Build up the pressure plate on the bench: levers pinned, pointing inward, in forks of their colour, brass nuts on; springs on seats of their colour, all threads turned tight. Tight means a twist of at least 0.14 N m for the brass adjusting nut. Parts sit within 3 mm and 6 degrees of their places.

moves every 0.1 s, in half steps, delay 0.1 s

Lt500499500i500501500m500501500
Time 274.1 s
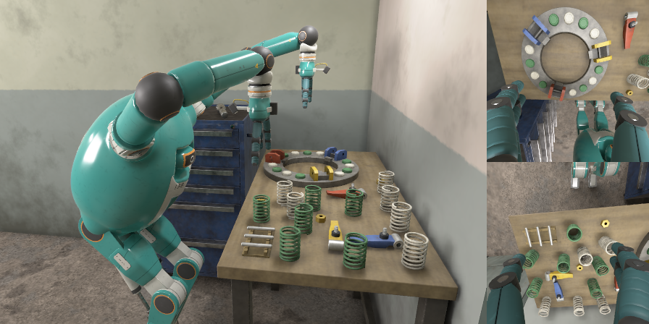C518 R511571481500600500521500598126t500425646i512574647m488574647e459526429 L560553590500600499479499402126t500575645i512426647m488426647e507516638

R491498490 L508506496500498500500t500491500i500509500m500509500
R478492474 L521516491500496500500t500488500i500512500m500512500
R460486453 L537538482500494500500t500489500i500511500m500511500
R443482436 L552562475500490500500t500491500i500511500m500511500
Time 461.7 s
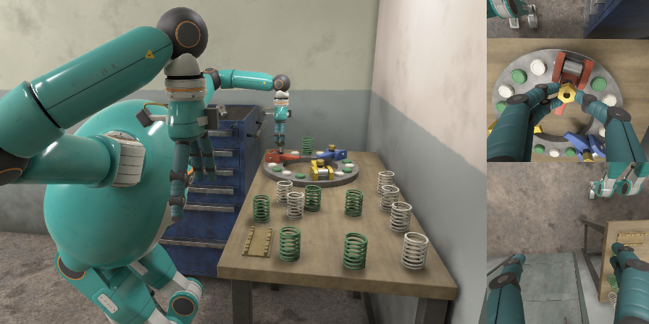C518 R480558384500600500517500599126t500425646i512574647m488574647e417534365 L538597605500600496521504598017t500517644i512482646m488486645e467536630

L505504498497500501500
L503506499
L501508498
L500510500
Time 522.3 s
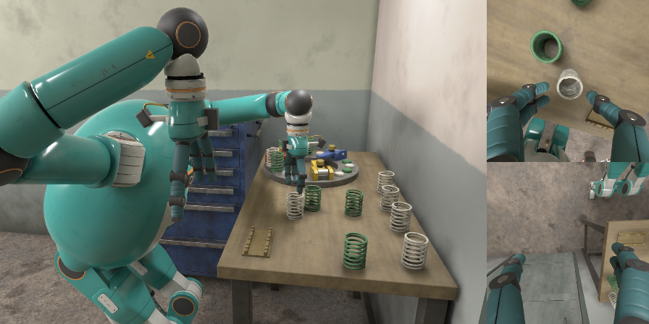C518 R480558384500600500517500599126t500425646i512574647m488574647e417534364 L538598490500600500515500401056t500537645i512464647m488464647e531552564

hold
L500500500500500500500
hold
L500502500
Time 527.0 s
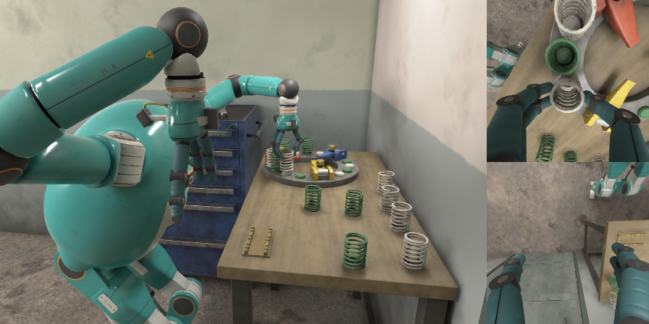C518 R480558384500600500517500599126t500425646i512574647m488574647e417534365 L540597564499600500590500544041t500529645i512471646m488471646e492542621

L500516500
hold
hold
hold
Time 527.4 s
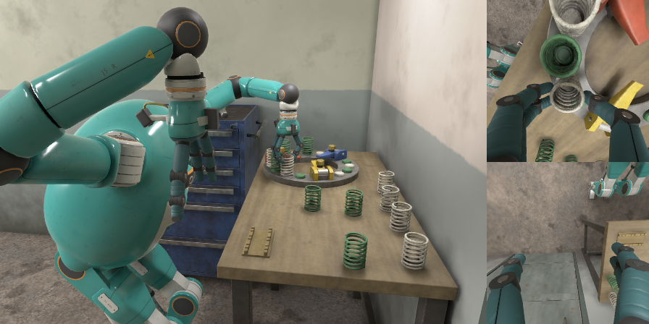C518 R480558384500600500517500599126t500425646i512574647m488574647e417534365 L540601564500600499590501543041t500529645i512471646m488471646e492543622

L500504500t500486496i500512497m500511497
Lt500495499i500504499m500504499
L500502500t500501500i500499500m500499500
Lt500502500i500498500m500498500
L500498500t500503500i500497500m500497500
L500494500t500504500i500496500m500496500
L501480498t500506500i500494500m500494500
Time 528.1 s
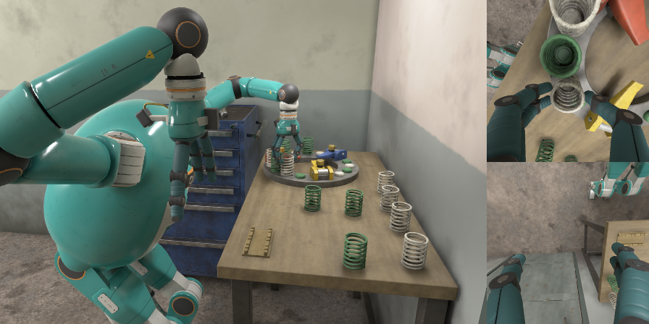C518 R480558384500600500517500599126t500425646i512574647m488574647e417534364 L540601564500600499590501543047t500533645i512468646m488469646e492543622

L502466488500502500500t500504500i500496500
L511462455500506500500
L518468419500512500500
L522482397500516500500
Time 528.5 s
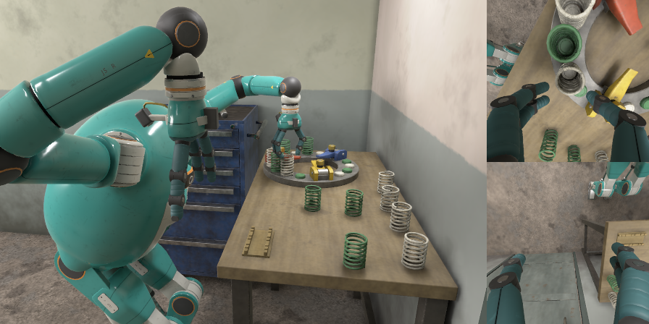C518 R480558384500600500517500599126t500425646i512574647m488574647e417534365 L541595560500600499591501541056t500537645i512464646m488464646e496543619

L523494387500516500500e583504422
L524502385501516498500
L524506385501518498500
L524510385500518500500
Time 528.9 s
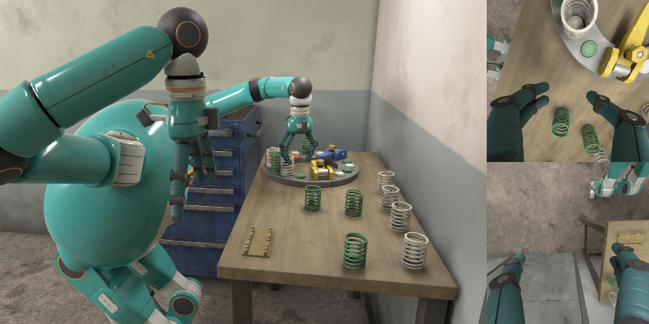C518 R480558384500600500517500599126t500425646i512574647m488574647e417534365 L547593533500600500596500528056t500537645i512464646m488464646e514544603

L525512388498516499500
L521514399499514497500
L517516415499512497500
L512516438498508499500
